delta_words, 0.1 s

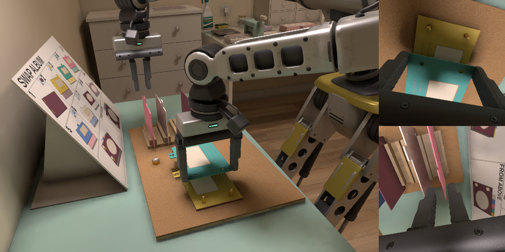R -132 247 728, 0 100 0, -96 0 -29, 19. L 22 345 489, 0 100 -1, -95 -1 -30, 94. Base. Camera 404, -2 45 89, 100 5 0

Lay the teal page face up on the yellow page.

R down 5 tipaway 0 L right 3 down 2 near 11 tipaway 0 close 5 B500500500
